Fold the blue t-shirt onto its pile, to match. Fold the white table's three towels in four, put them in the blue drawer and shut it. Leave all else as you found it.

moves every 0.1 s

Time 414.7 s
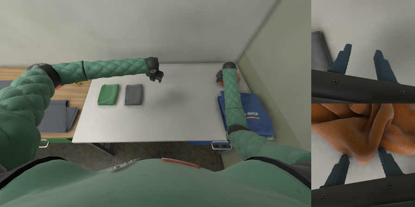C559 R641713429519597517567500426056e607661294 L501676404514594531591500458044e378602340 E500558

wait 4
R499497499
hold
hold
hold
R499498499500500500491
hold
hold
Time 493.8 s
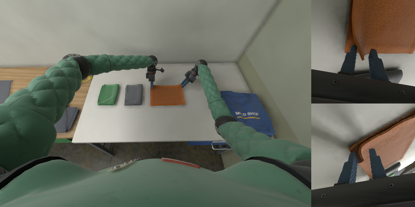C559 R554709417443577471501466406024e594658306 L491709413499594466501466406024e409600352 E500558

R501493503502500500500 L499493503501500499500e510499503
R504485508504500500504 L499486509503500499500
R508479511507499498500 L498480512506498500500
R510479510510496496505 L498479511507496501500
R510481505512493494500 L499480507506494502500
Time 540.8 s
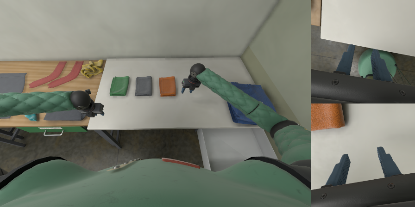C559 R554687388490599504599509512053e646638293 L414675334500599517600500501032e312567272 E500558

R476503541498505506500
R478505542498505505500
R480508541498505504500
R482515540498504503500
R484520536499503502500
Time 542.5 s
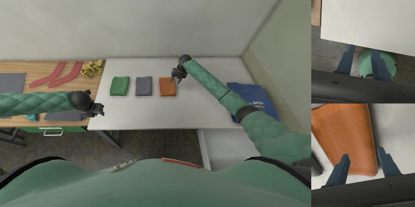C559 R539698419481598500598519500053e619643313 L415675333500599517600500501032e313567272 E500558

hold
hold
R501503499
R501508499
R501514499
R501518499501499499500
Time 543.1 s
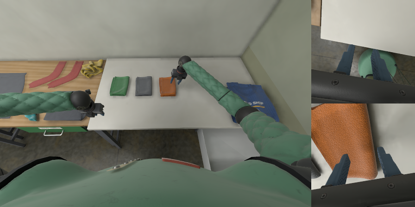C559 R539702419481598499598519500053e618644313 L415675333500599517600500501032e313567272 E500558

R500520499
R499519499
R500516499
R500511499e492500505
R501505500
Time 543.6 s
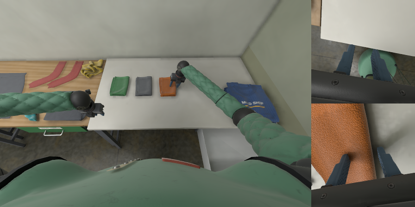C559 R538711419482598500598518501053e615646312 L415675333500599517600500501032e313567272 E500558

hold
R501499499
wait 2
R500500499
R500501499
R500502499
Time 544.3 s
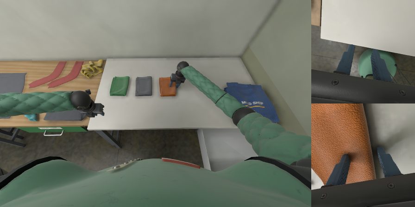C559 R538712420482598500598518501053e615646312 L415675333500599517600500501032e313567272 E500558

hold
hold
R500500499
R500501499
R500501499500500500495
hold
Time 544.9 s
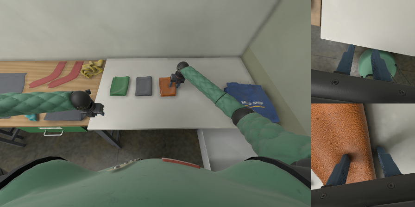C559 R538713420481598500598519501051e615646312 L415675333500599517600500501032e313567272 E500558

R499501498500500501490
R499501498
R499501499500501502490
R498501499500500503500
R498501498500500503497
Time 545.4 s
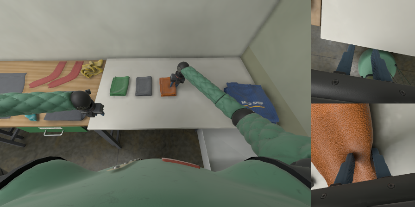C559 R537713420477597500597523501031e615647312 L415675333500599517600500501032e313567273 E500558

R498501498500500503500
R498501499500500503495
R497501499500500504500
R498501499500500504493
R498501498500500505500
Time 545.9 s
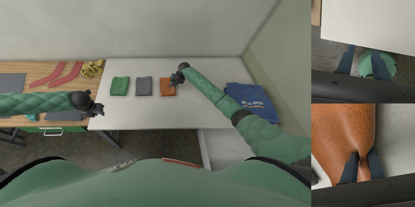C559 R535713420471596500596529501020e614648310 L415675333500599517600500501032e313567273 E500558

R498501498500500506495
R498501499500500507500
R498501499499500508492
R497501498500500509500
R497501498500500509494
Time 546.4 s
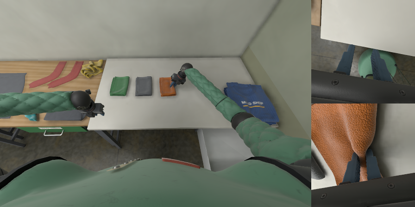C559 R533713420458591500591542501011e614650308 L415675334500599517600500501032e313567273 E500558

R498501498500500505494
R499501499500500502494
R499501499500500501494
R500501499500500500495
hold
hold
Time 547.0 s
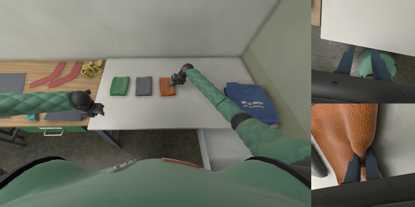C559 R533712420455589500589545500010e614651307 L415675334500599517600500501032e313567273 E500558

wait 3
R499495498500500498500
R497487498500500496500
R496478498500499494500
R496471498500499493500
R497466497500500492500
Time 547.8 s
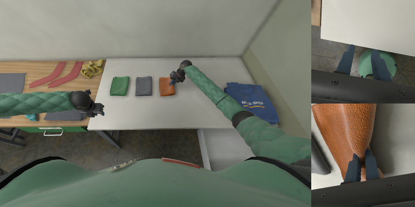C559 R531705419462592500592538501010e615648309 L415675333500599517600500501032e313567272 E500558

R500466496500500492500
R501465496500500492500
R501466495500500493500
R501467493500500493500
R503466492500500492500
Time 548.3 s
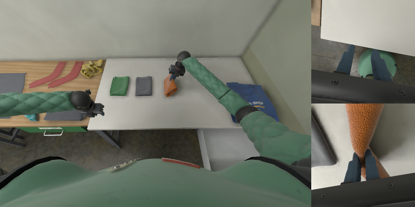C559 R531687417475597500597525501009e618643314 L415675333500599517600500501032e313567272 E500558

R504468489500499492500
R506470487500499493500
R510473484500500494500
R515476481499500495500
R520481478499500496500
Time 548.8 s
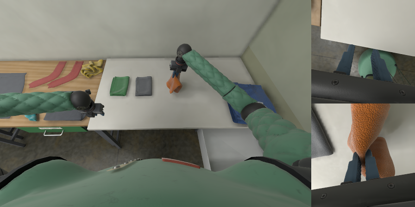C559 R535673410486599500599514501009e624638315 L415675333500599517600500501032e313567272 E500558

R522484478500500496500e518492494
R519489481500500497500e515493495
R514492487500500498500
R508496493
hold
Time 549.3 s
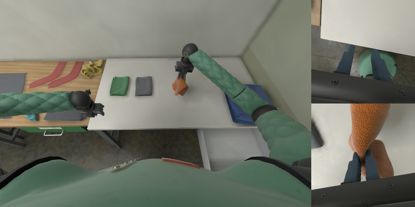C559 R543668403490600500600510501009e632635311 L414675333500599517600500501032e312567272 E500558

R500498499500500499500
hold
hold
R502499499
hold
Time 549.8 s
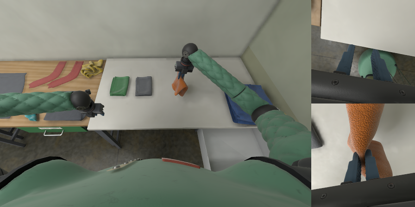C559 R543668402491600500600509501009e633635311 L414675333500599517600500501032e313567272 E500558

hold
hold
hold
hold
hold
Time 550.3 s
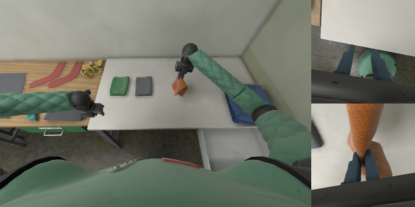C559 R543668403491600500600509501009e632635311 L414675333500599517600500501032e313567272 E500558

R506498492
R512498485500500501500
R519499477500500502500
R524499470500500503500
R526499467499500503500
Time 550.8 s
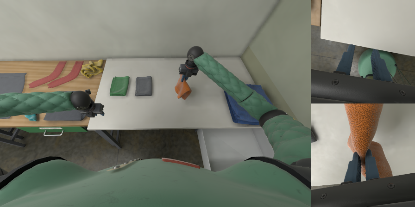C559 R549668394488599501599512501009e641635302 L415675333500599517600500501032e313567272 E500558

R526499467499500503500
R525499468500500503500
R525499468500501503500
R525499468500501504500
R525499467499500504500
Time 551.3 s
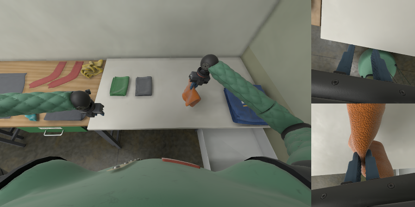C559 R562668378483598500598517500009e656632285 L414675334500599517600500501032e312567272 E500558

R525499468499500503500
R526499467500500503500
R525499468500500504500
R524499468500500504500
R524500468499500504500
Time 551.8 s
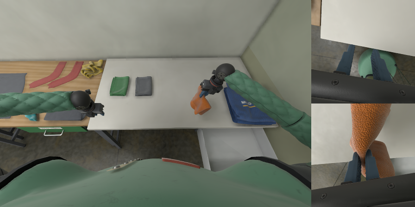C559 R575668362477597500597523501009e671622267 L414675334500599517600500501032e312567273 E500558

R524499468500500504500
R524499468500500504500
R525499467500500504500
R525499467500500504500
R523500467500500504500
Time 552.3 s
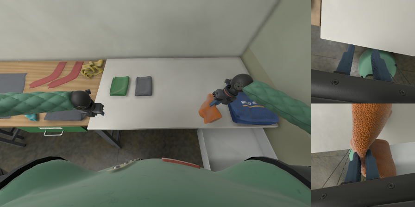C559 R588668346471596500596529501009e685603249 L414675334500599517600500501032e312567273 E500558

R523501466499500505500
R523501467499500505500
R522501467500500505500
R522502466500500505500
R522502466500500506500
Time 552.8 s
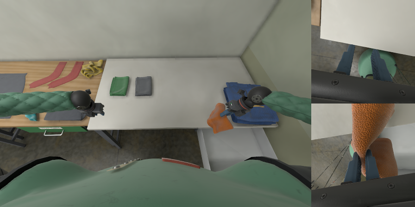C558 R599670329464593500593536501009e695569240 L414675334500599517600500501032e312567274 E500558

R521503467500500506500
R521504467500500505500
R521506467500500505500
R522506468500500505500
R523508468500500506500
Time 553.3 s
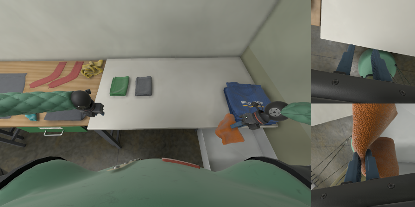C559 R611673312455590500590545500009e695532247 L414675334500599517600500501032e312567273 E500558

R524509469500500506500
R523511471500500506500
R523516475500500507500
R523521478500500508500
R520526483500500507500
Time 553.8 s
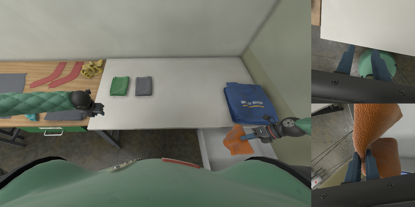C558 R624681299445584500584555500009e695529243 L414675334500599517600500501032e312567274 E500558

R516530486500499506500
R514533489500499506500
R513532491500500506500
R510526493500500504500
R506519495500500503500
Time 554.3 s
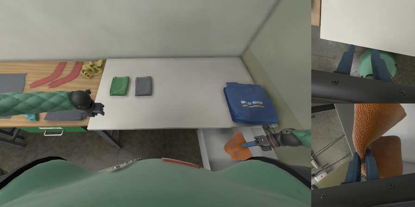C558 R632698293437578499578563500009e696545239 L414675335500599517600500501032e311567274 E500558

R503509497
hold
hold
hold
hold
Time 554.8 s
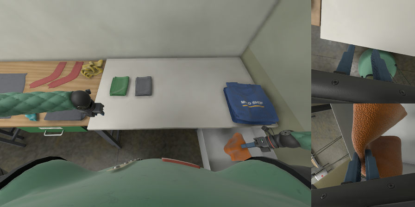C558 R633700293436577499577564500010e696547239 L414675335500599517600500501032e312567274 E500558

hold
hold
R498498499500500501500
hold
hold
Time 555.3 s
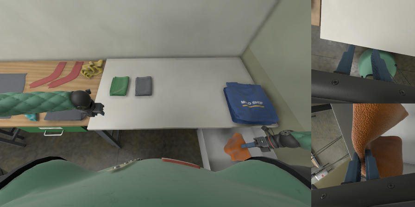C558 R633700293436577499577564500010e696548239 L414675335500599517600500501032e311567274 E500558

hold
hold
hold
hold
hold
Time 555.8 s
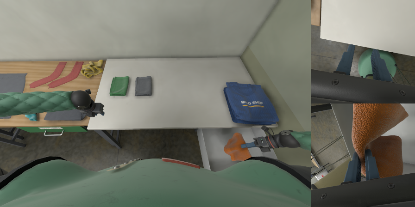C558 R633700293436577499577564500010e696548239 L414675335500599517600500501032e312567274 E500558

hold
hold
hold
hold
hold
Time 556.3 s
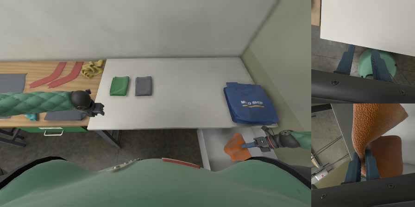C558 R633700293436577499577564500010e696548239 L414675335500599517600500501032e312567274 E500558

hold
hold
hold
hold
hold
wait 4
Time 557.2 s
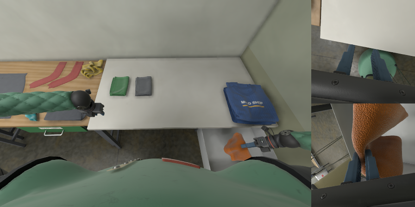C558 R633700293436577499577564500010e696548239 L414675335500599517600500501032e312567274 E500558

hold
hold
hold
R503501500500500498500
R508505500500500496500
R513510500500500492500
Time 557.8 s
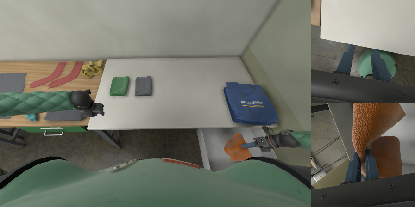C558 R634702293438579499579562500009e696548239 L414675335500599517600500501032e312567274 E500558

R515514499500500488500
R514517499500500487500
R510517499501500487500
R506518500501500486500
R500518499500500486500
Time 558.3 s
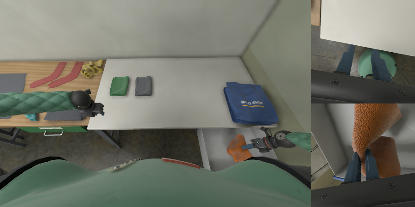C558 R640711293457590500590543501009e696552240 L414675335500599517600500501032e311567274 E500558

R495519499500500487500
R490518499500500488500
R487516499500500488500
R486515499500500488500
R485513500501500489500
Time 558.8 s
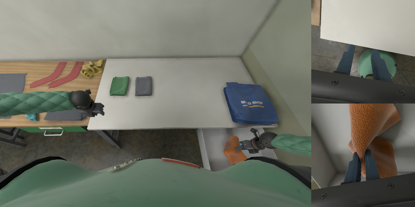C558 R636721293477597499597523501009e695564238 L414675335500599517600500501032e312567274 E500558

R483511500501500489500
R483510500500500490500
R482509499500500490500
R481508499500500491500
R481507499500500491500
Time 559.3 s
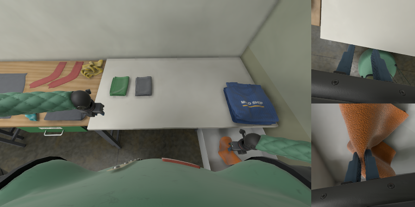C558 R627727293493600500600507501009e693579237 L414675335500599517600500501032e312567274 E500558

R480505500500500491500
R480503500501500492500
R483502499501500493500
R487501499500500495500
R493499499500500497500
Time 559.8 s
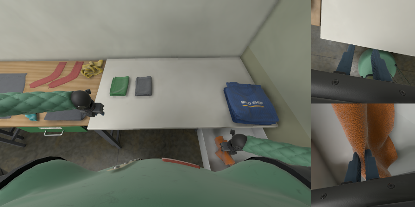C558 R618729294506600500600494501009e690591236 L414675335500599517600500501032e312567274 E500558

hold
R500499499500500499500
hold
hold
hold
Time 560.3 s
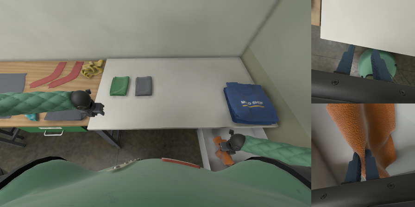C558 R617729294507600500600493501009e690592236 L414675335500599517600500501032e312567274 E500558

hold
hold
R496499499500500497500
R492499499500500495500
R486498498500500493500
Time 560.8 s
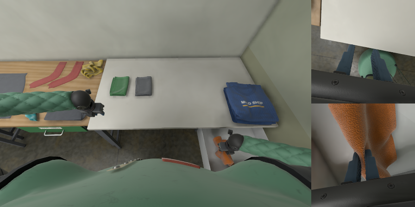C558 R616729294510600500600490501009e689595236 L414675335500599517600500501032e312567274 E500558

R482497499500500491500
R480498499500500490500
R480499499500500491500
R480500499500500492500
R479501499501500493500
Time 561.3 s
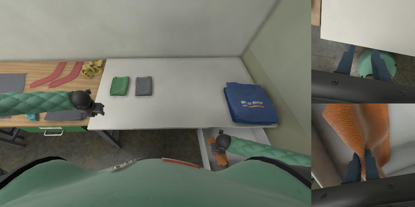C558 R606729293524597500597476501009e683610236 L414675335500599517600500501032e312567274 E500558

R480503499501500495500
R480505499500500496500
R484505499500500496500
R489504499500500497500
hold
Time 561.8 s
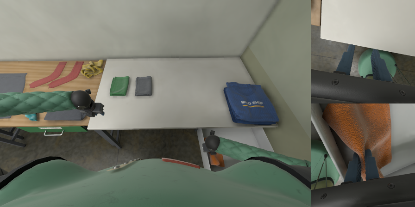C558 R597732293531595500595469501009e676622236 L414675335500599517600500501032e312567274 E500558

R499500499
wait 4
R501500499
hold
hold
hold
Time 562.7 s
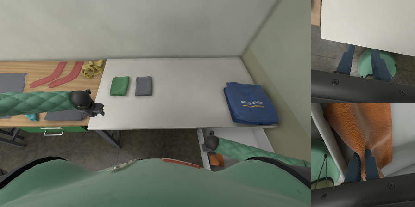C558 R597732293531595500595469501009e676622236 L414675335500599517600500501032e312567274 E500558

R501501500500500500500
R502503500500500502500
R502506500500500504500
R502508499501500506500
R501508499501501506500
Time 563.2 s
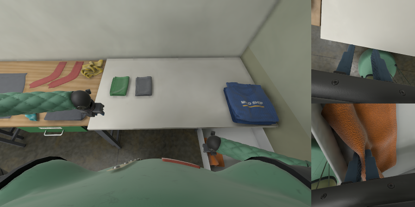C558 R598735293524597501597476501009e677620235 L414675335500599517600500501032e312567274 E500558

R502508499500500506500
R502507500500500505500
R501505500500500504500
hold
hold
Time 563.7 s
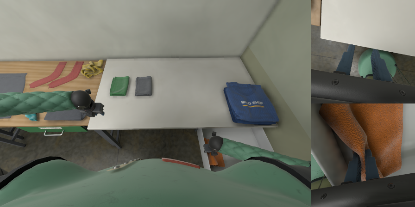C558 R598738293518598500598482501009e678619235 L414675335500599517600500501032e312567274 E500558

R500499499500500501500
hold
hold
hold
R501499498500500501515
R502499498500500503500
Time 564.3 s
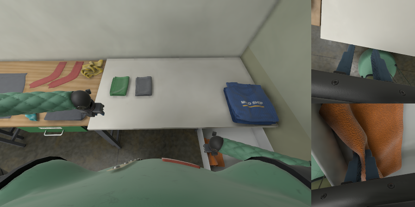C558 R598738293517598500598483501009e678618234 L414675335500599517600500501032e312567274 E500558

R502499499
hold
hold
hold
hold
R499493499500500501500
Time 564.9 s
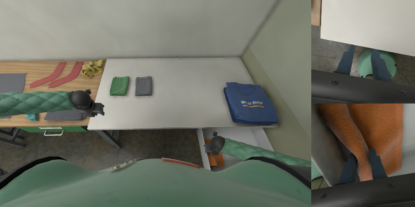C558 R599738293515599500599485501024e679617234 L414675335500599517600500501032e312567274 E500558

R498485499500500502503
R498475499501500503500
R498469499501500504500
R498466500500500505500
R498465501500500505504
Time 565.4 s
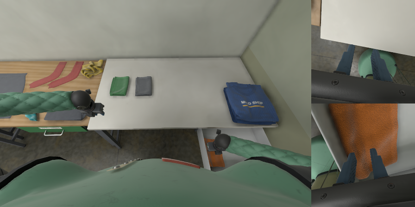C558 R597726293509600501600491501027e684607235 L414675335500599517600500501032e312567274 E500558

R499466502500500505500
R499466503500500505500
R499466504500500505500
R498467505500500505505
R494468508500500504500
